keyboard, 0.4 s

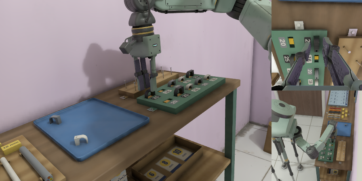R 13 210 638, -1 100 0, -69 0 73, 28. Base. Camera 268, -4 33 94, 99 13 0

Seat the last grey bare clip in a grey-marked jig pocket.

> a61 r11 s19 e13
